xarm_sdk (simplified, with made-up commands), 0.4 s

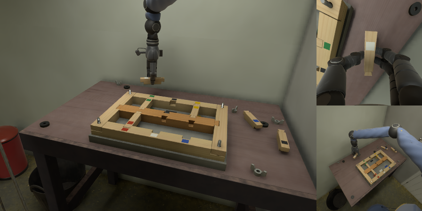R 904 -259 110, 1 0 -100, 94 34 1, 20, tips 0 -21 176, 15 21 178, -15 21 178. Base. Camera -142 -558 499, 87 22 -45, 26 -97 3
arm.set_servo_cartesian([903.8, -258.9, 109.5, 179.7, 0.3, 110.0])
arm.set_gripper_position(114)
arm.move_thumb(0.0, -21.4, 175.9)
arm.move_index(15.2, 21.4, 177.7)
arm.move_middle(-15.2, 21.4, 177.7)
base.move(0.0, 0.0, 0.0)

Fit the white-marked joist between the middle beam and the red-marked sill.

arm.set_servo_cartesian([811.0, -294.6, 119.9, 180.3, 0.1, 127.8])
arm.set_gripper_position(30)
arm.move_thumb(0.0, 6.9, 162.3)
arm.move_index(15.2, -1.6, 168.7)
arm.move_middle(-15.2, -1.5, 168.8)
